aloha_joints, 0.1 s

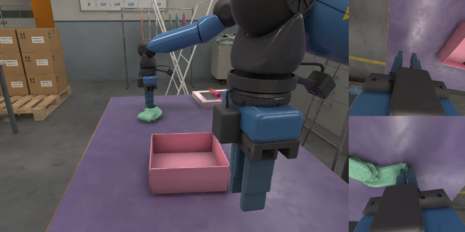R joints 33 32 41 2 -74 -34, 518 -487 16, 1 4 -100, 1 -100 -4, 10. L joints 4 16 89 0 -105 -11, 533 248 137, 0 0 -100, -13 -99 0, 24. Torso joints 787. Base. Camera 694 470 340, -26 -89 -36, -96 29 -1
[0.068, 0.286, 1.547, -0.001, -1.830, -0.195, 0.26, 0.571, 0.565, 0.716, 0.036, -1.296, -0.592, 0.11, 0.787, 0.000, 0.000, 0.000]

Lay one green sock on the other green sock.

[0.066, 0.290, 1.542, -0.002, -1.830, -0.193, 0.26, 0.559, 0.565, 0.697, 0.033, -1.286, -0.582, 0.00, 0.787, 0.000, 0.000, 0.000]
